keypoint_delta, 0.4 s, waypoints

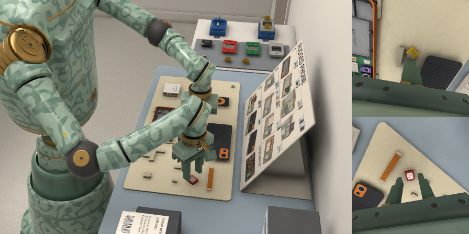R 46 883 868, 1 100 1, -75 1 -66, 34. L 72 906 1094, -1 100 0, 99 1 -15, 0. Base. Camera 924, 0 62 78, 100 0 0

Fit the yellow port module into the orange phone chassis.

R500500500 L503499515499500500499500500 B500500500
